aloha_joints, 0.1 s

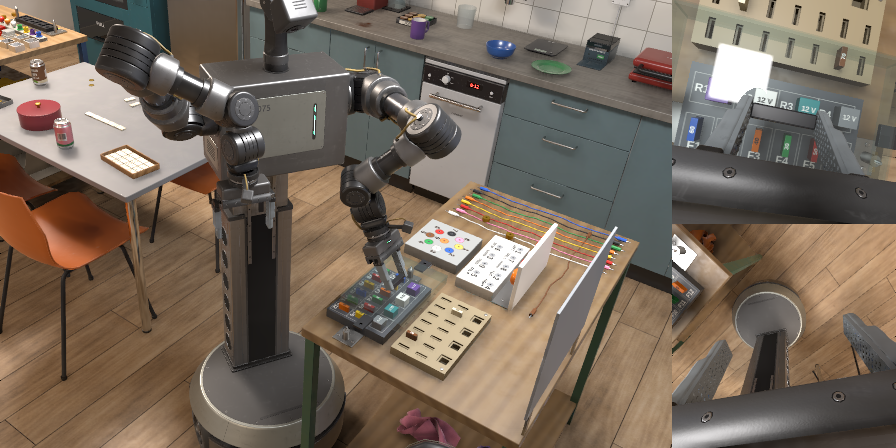R joints 138 26 -125 137 -52 22 -166, 379 -200 293, 0 0 -100, 0 -100 0, 110. L joints 102 0 -134 127 -74 -29 67, 453 181 89, 44 24 -87, 49 -87 1, 59. Torso joints 834. Base. Camera 1618 -606 1169, -74 38 -55, 42 90 6
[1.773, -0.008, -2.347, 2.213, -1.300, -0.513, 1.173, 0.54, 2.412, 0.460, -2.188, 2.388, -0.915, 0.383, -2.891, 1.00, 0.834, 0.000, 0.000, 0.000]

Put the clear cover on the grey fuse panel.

[1.773, -0.156, -2.398, 2.270, -1.284, -0.502, 1.362, 0.45, 2.412, 0.458, -2.187, 2.387, -0.914, 0.383, -2.890, 1.00, 0.834, 0.000, 0.000, -0.001]
